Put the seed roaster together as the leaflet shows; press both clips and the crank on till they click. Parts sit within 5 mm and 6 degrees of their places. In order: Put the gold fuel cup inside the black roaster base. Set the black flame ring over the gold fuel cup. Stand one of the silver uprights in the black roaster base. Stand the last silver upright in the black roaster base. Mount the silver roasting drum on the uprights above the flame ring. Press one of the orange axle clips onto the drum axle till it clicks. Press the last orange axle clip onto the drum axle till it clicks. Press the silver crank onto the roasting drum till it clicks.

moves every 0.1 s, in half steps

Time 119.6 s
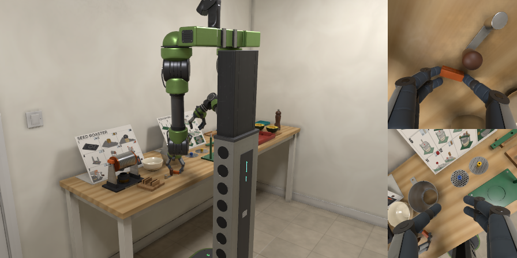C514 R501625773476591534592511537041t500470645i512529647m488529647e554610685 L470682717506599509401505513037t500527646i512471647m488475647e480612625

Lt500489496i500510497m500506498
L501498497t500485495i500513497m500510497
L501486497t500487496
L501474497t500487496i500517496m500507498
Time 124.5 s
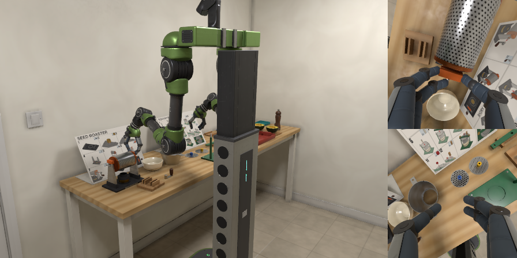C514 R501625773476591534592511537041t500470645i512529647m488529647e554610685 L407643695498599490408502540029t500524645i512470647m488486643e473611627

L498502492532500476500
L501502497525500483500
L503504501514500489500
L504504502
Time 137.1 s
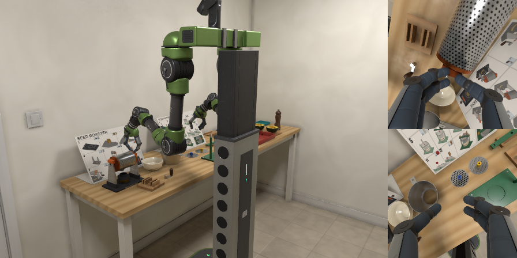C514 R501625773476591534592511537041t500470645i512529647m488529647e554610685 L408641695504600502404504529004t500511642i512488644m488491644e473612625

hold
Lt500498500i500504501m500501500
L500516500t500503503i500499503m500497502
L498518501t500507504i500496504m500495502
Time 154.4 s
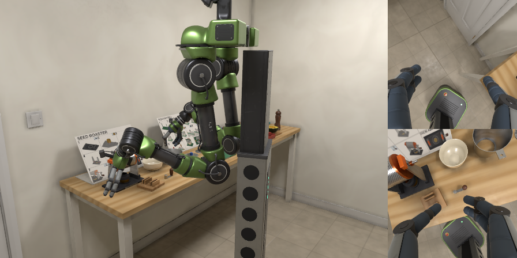C514 R463630688472592527583509555041t500470645i512529647m488529647e549609624 L417624535458591501480490597118t500568645i512433647m488433647e519610541

R461596497498562490500
R457612499500566490500
R455620500500568490500
R456620502500566490500
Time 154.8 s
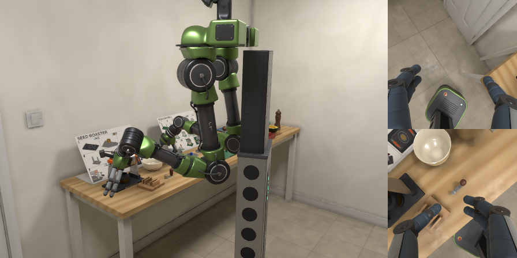C514 R457649688491594534598502519041t500470645i512529647m488529647e553609629 L417624535458591501480490597118t500568645i512433647m488433647e519610541

R460614501500564490500
R466602504500560490500
R479582508499544494500
R492560512500526498500
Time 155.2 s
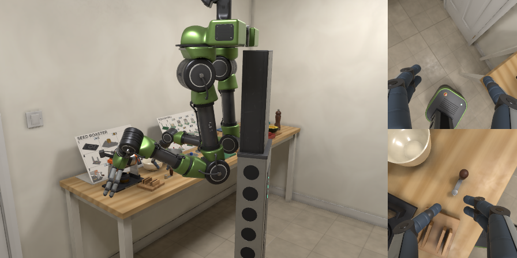C514 R452666689507594533599497488041t500470645i512529647m488529647e546611636 L416624535458591501480490597118t500568645i512433647m488433647e519610541

R500536510
hold
hold
hold
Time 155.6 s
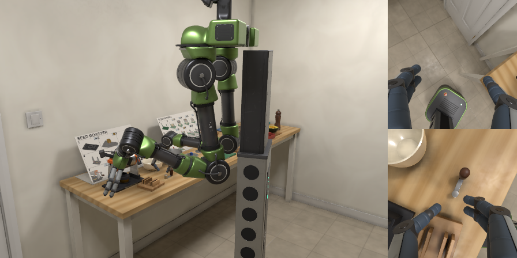C514 R452669690508594533599497485041t500470645i512529647m488529647e544611636 L417624535458591501480490597118t500568645i512433647m488433647e519610541

hold
R508516509t500504500i500495500m500495500
R513534518t500505499i500495499m500495499
R516548524500498500500t500520494i500484496m500484496
R512550522t500505499i500496499m500496499
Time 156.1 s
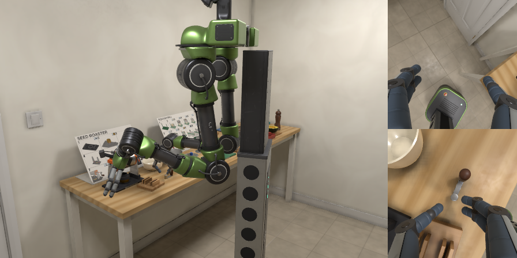C514 R453672692508594533599497485033t500474645i512525646m488525646e544611636 L417624535458591501480490597118t500568645i512433647m488433647e519610541

R510548521t500517494i500486496m500486496
R507542515t500492503i500506502m500506502
R506526509i500506502
R503512504t500487505i500509503
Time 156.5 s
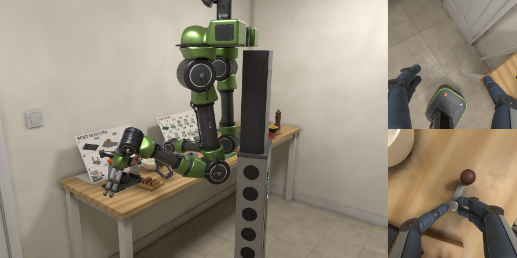C514 R454681695508594533599497486022t500480644i512520646m488520646e543612636 L417624535458591501480490597118t500568645i512433647m488433647e519610541

Rt500494502i500504501
hold
hold
Rt500506500i500495500m500495500
hold
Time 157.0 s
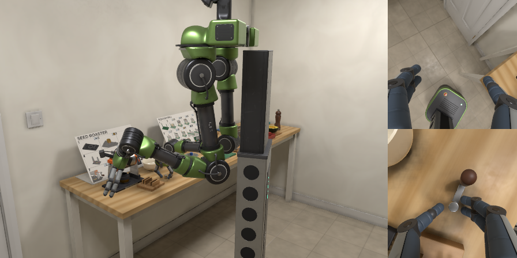C514 R454682696508594533599497486028t500477646i512522647m488522647e543612636 L417624535458591501480490597118t500568645i512433647m488433647e519610541

Rt500506500i500495500
Rt500506500i500495500m500495500
Rt500506500i500495500m500495500
Rt500506500i500495500m500495500
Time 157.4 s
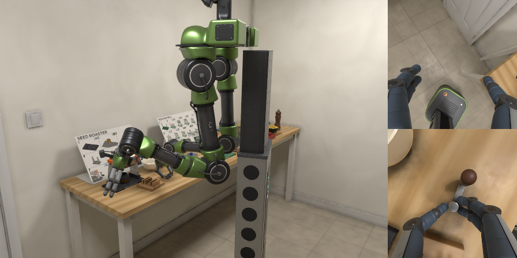C514 R454681696508594533599497486015t500484646i512516647m488516647e543612636 L417624535458591501480490597118t500568645i512433647m488433647e519610541

Rt500506500i500495500m500495500
Rt500506500i500495500m500495500
Rt500501500i500499500m500495500
Rt500517492i500487495m500488495
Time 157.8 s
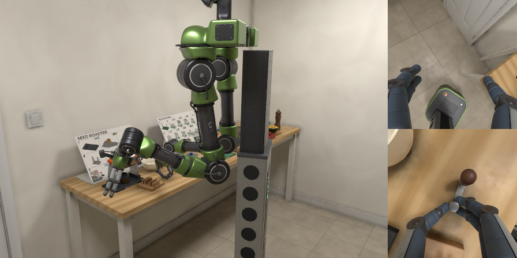C514 R454681695508594533599497486009t500487647i512514647m488513647e543612636 L417624535458591501480490597118t500568645i512433647m488433647e519610541

Rt500531479i500474486m500476487
Rt500541467i500465478m500468479
R502492500t500538470i500466479m500467479
R502480500t500535474i500465479m500466479
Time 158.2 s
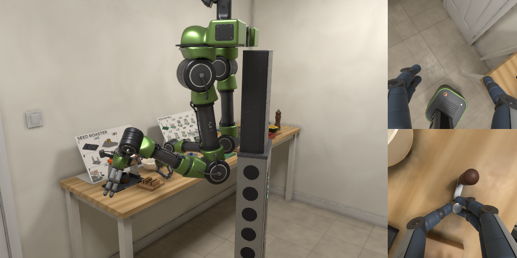C514 R454681695508594533599497486003t500493642i512514647m488513647e543612636 L417624535458591501480490597118t500568645i512433647m488433647e519610541

R502466500t500533475i500464478
R502458500t500533476m500465478
R502464500
hold
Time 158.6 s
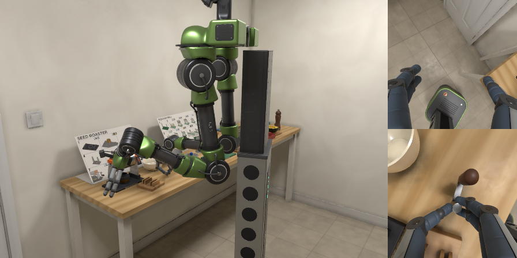C514 R454675696508594533599497486003t500493642i512513647m488513647e544612636 L417624535458591501480490597118t500568645i512433647m488433647e519610541

R502490500
hold
hold
hold
R500480500496500501500 L501496516497510505500
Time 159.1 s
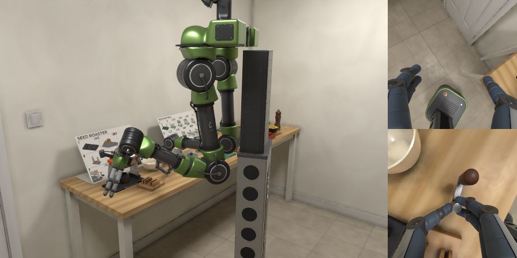C514 R454674696508594533599497486003t500493642i512513647m488513647e544612636 L417624536458591501480490598118t500568645i512433647m488433647e519610541

R498462500491500506500t500533477 L498492537493522507500
R490448504482500511500 L494496572488540514500
R481442505471502519500 L491502601485552521500
R469440507466500526500 L491508621484560525500
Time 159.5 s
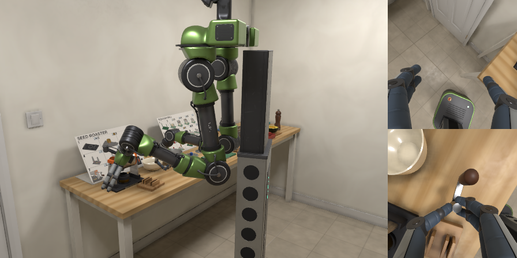C514 R452666696501598522599502486003t500493643i512513647m488513646e543612635 L415624548451587505504497600118t500568645i512433647m488433647e520610538

R459440509463500531500 L492512631482562527500
R451442511461498531500 L495514635480562528500
R445444512460498529500 L497516636478564528500
R444446514460498529500t500532478i500464477m500465477 L499516636478564528500
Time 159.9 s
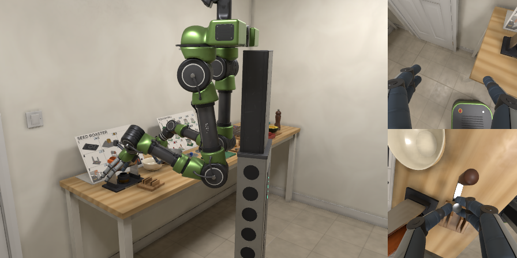C514 R443657697483599499597517484003t500493643i512513647m488513646e536612639 L413626571441579514539513591118t500568645i512433647m488433647e519610532

R442450516460498527500 L501516636477564528500
R443454520458496526500 L503514637475562529500
R443458524457494524500 L505512637472560527500
R449466531455494520500 L505508637470560526500
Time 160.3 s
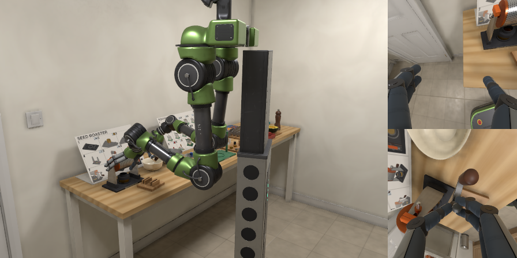C514 R432649700469592474595527481003t500493643i512513647m488512646e527612648 L413629595435572525564534568118t500568645i512433647m488433647e511611530

R454474536454492518500 L503506637468560524500
R459484542454492516500 L502504638465558522500
R463492545454492514500 L502502638465556520500
R469502546453494512500 L499498636463556519500
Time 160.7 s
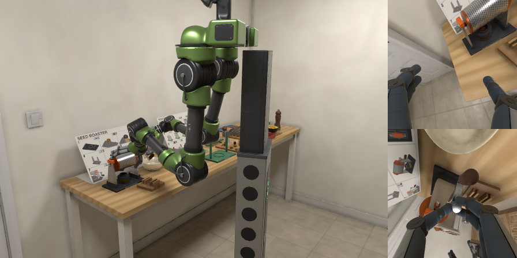C514 R425647707463578449593529478003t500492643i512513647m488512646e517608662 L413630619436570532576555535118t500568645i512433647m488433647e497612539

R475510545453494510500 L499496636462554515500
R482516536455496510500 L495494635462554513500
R484516523459496511500t500532479i500464476 L491494636464554512500
R482510499471498509500 L487494634464556512500
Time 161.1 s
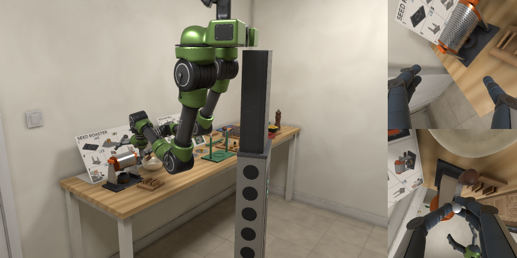C514 R421649712461559429592529473003t500492643i512513646m488512646e508601677 L412629643441572536576565496118t500568645i512433647m488433647e483608557

R479504481483500505500 L484496631462558513500
R484500476 L483500613464558512500
L483506588467556510500
L482518558479538508500
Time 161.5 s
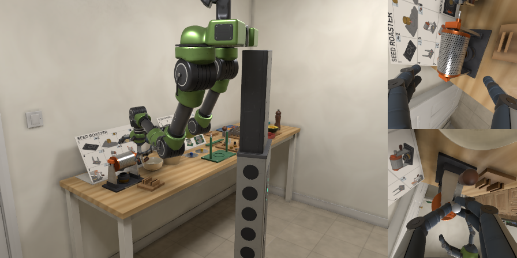C514 R418649710460555426592528471003t500492643i512513646m488512646e506599678 L408630662448576538564564458118t500568645i512433647m488433647e474598576

L480526536489520504500
L485522517
Rm500465476
L498502498
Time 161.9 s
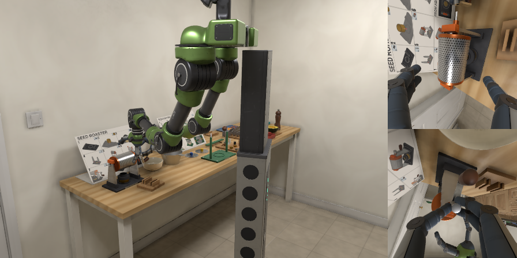C514 R418649710460555427592528471003t500492643i512513646m488512646e506600678 L406634666449577539561564452118t500568645i512433647m488433647e471594581

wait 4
R502496498
R501496496
L501496496
Rt500532480
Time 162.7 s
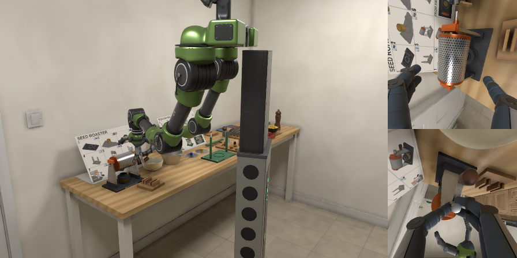C514 R418649709460555427592528471003t500492643i512512646m488512646e506600678 L406634666449577539561564453118t500568645i512433647m488433647e471594581

hold
hold
R501498496498502502500 L489514504
R499496496497504505500 L478530512502500500500t500496500i500503500m500503500
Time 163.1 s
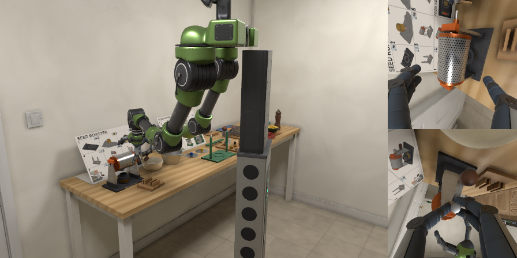C514 R418649709459554427591529471004t500491644i512512646m488512646e506600678 L405635666449577539561564453118t500568645i512433647m488433647e470594581

R499498494495504505500 L467544520t500495500m500504500
R497498494495504505500 L467548520i500503500m500504500
R497498492495506505500 L469544520t500495501i500502500
R497498492495506505500 L474538517t500482502i500513502m500513502
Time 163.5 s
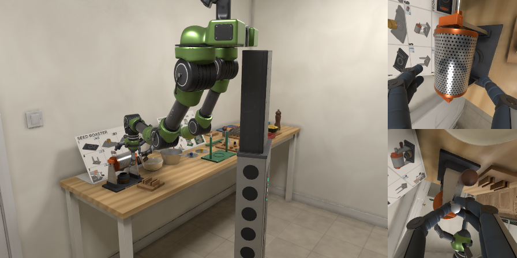C514 R417649709456551426589530467004t500491644i512512646m488512646e507600678 L399643670449577539561564453107t500562646i512437647m488438647e467590585

L476534516t500495501i500502500m500503500
L478534516t500504499i500499499m500499499
L478532516
L482528513m500496499
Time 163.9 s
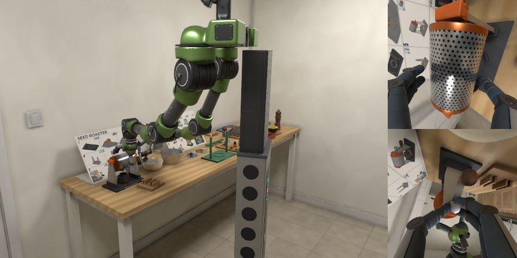C514 R417649708454549426589531466004t500491644i512512646m488512646e507600677 L395649673449577539561564453105t500561646i512439647m488439647e463585589

R502496498 L489518506
hold
hold
hold
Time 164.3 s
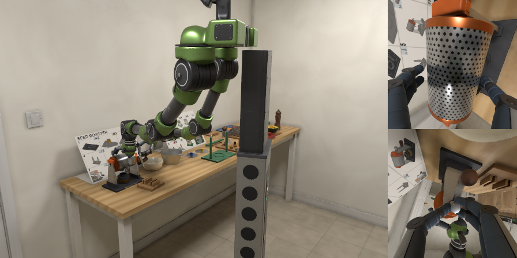C514 R417649708454549426589531466004t500491644i512512646m488512646e507601677 L394651674449577539561564453107t500563646i512438647m488438647e461583591

L502498498t500496500i500504500m500504500
Lt500488500i500512500m500512500
Rt500533479i500465478m500465476 Lm500512500
Lt500489500i500512500m500512500
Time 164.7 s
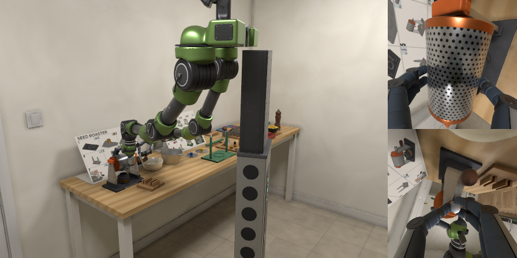C514 R417649708454549426589531466004t500491644i512512646m488512646e507601677 L394651674449577539561564453088t500553646i512448647m488449647e461583591

Lt500500499i500499500m500500501
Lt500487500i500508500m500509500
Lt500466496i500523499m500524499
Lt500450487i500539494m500539493
Lt500451487m500539493
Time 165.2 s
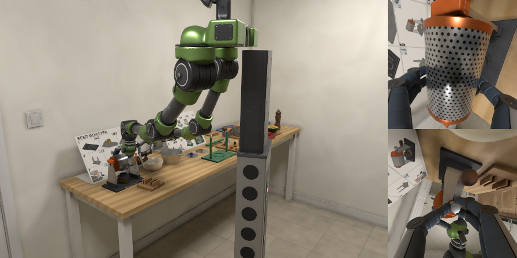C514 R417649708454549426589531466004t500491644i512512646m488512646e507601677 L394651674450577539561564453082t500550645i512450647m488450647e461583591

R499498494 Lt500449484i500542491m500543491
R496498490
R493498485 Lt500450485
R491496485m500464475
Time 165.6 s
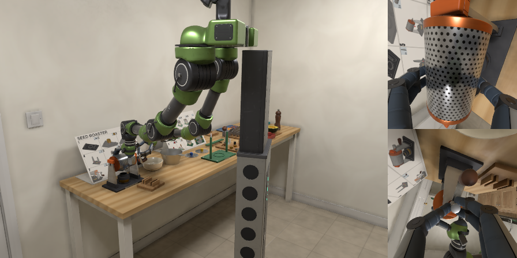C514 R416649707454549426589531466004t500491644i512512646m488512646e507601676 L394651674449577539561564453082t500549645i512450647m488450647e461583591

R494498487
R496500490
R499504492498500502500
R499504494495500505500
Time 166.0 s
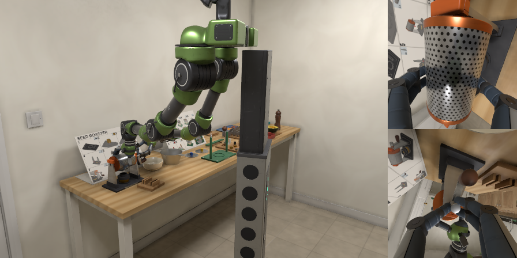C514 R415650706454549426588531466003t500491644i512512646m488511646e507601676 L394651674449577539561564453082t500549645i512450647m488450647e461583591

R501506494486500511500
R501508496479500518500
R499508494473500521500
R499506492473500521500
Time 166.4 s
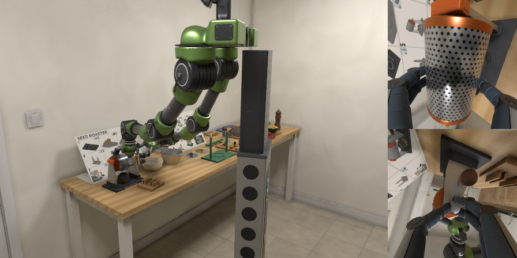C514 R415651706450534420585535462003t500491644i512512646m488511646e504598681 L394651674449577539561564453082t500549645i512450647m488450647e461583591

R499502492482500513500
R501500494491500508500
R501498496
hold
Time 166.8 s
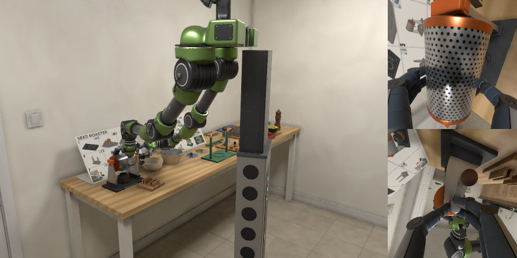C514 R414651705449526418584537459003t500491644i512512646m488511646e500593686 L394651674449577539561564453082t500549645i512450647m488450647e461583591

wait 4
L502494498
hold
hold
hold
R499496492
R496496489
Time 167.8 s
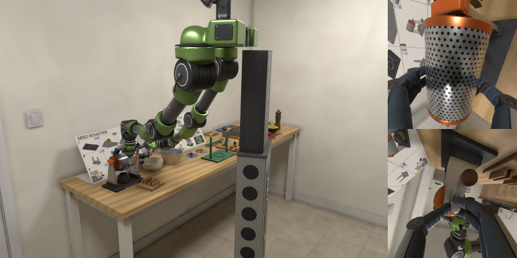C514 R414651705449527418584537459003t500491644i512512646m488511646e500593686 L394651674449577539561564453082t500549645i512450647m488450647e461583591

R495496485
R496496487
R495496485 L504496501
R493496483 L509496505
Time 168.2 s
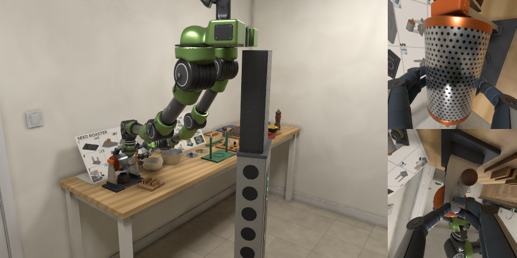C514 R413651704449527418584537459003t500491644i512512646m488511646e501594684 L394651674449577539561564453082t500549645i512450647m488450647e461583591

R491498481t500532480i500465477m500464474 L512496510
R490498479 L515494514
R488498478 L517494515
R488498476t500537471i500468481m500469482 L519494517
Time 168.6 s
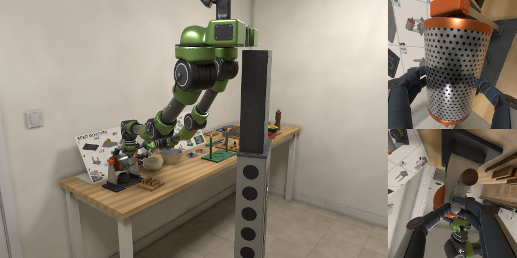C514 R412651703448527419583537459003t500491644i512512646m488511645e501595684 L394651675449577538561564453082t500549645i512450647m488450647e461582592

hold
hold
hold
Rt500534474
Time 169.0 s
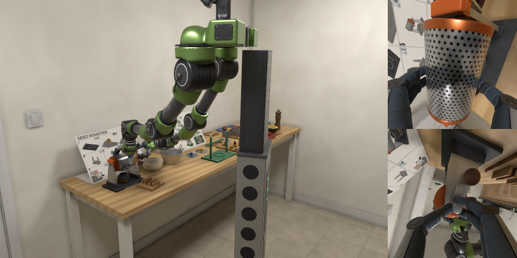C514 R412651703449527418584537460003t500494642i512514646m488513645e501595684 L394651675448577538561564453082t500549645i512450646m488450647e461582592

R492500479 L517494513
R495500485 L512494508
R501500492 L506494501
R503498493 L503494495
R506498497 L499494492
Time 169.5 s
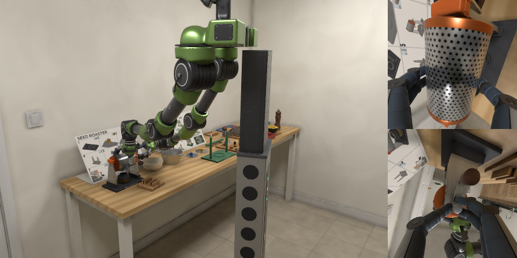C514 R412651703449527418584537460003t500494642i512514646m488513646e500594684 L394651675449577539561564453082t500549645i512450646m488450647e461582591

R506498499 L498494490
R506498501 L496494490
R507498503
L496496490
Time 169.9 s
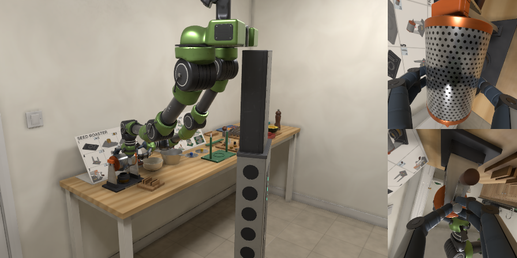C514 R413651703449526418584537460003t500493642i512514646m488513646e500594685 L394651674450577540560564453082t500550645i512451647m488450647e461583591

hold
hold
R502496498 L497498492
R499496492500500500500t500527482i500473487m500474487 L497498492500500500500t500460492i500532496m500532496
Rt500510495i500490497m500490497 Lt500486499i500511500m500511500
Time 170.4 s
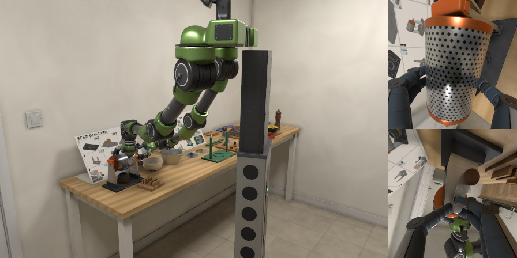C514 R412651703449526418584537460003t500493642i512514646m488514646e500594684 L393651674450577540560564453082t500550645i512450647m488450647e461583591

Rt500499500i500501500m500501500 L499496494t500501500i500499500m500499500
R501498496t500498500i500502500m500502500 Lt500502500i500498500m500498500
Rt500498500i500503500m500503500 Lt500502500i500497500m500497500
Rt500497500i500503500m500504500 Lt500502500i500496500m500496500
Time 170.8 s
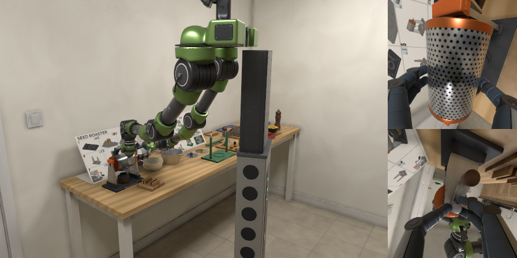C514 R412651703449526418584537459010t500490643i512517647m488517646e500594684 L393651674450577540560564453089t500554644i512448647m488448647e461583590

Rt500486502i500510500m500510500 Lt500511500i500489500m500489500
Rt500483502i500508500m500511500 Lt500511501i500492500m500492500
Rt500487502m500506500 Lt500508501
Rt500494501i500502500 Lt500501501
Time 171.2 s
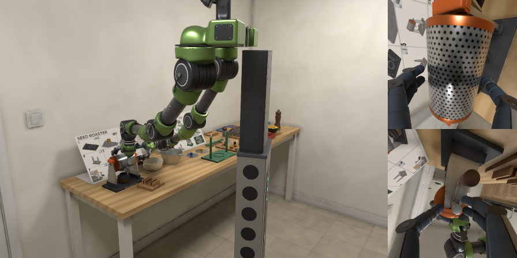C514 R412651703449526418584537459034t500474645i512525647m488526647e500594685 L393651674450577540560564453108t500565645i512440647m488440647e461583590

R504494499m500499500 L503496495i500499500
R512490512 L510486490t500498500
R524484530 L519470482
R538472554 L532452472
